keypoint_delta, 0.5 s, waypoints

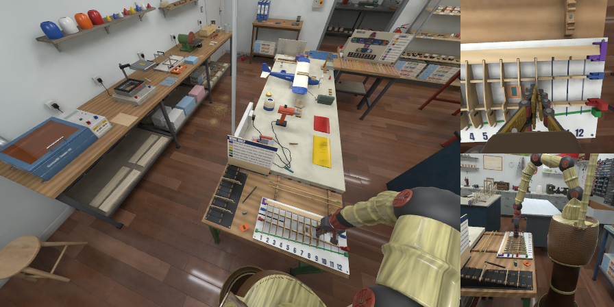R 507 993 214, 0 100 0, 94 0 -33, 2. Base. Camera 1041, 0 78 62, 100 0 0

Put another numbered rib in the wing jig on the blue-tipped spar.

R500501500485500505513500495 B500500500
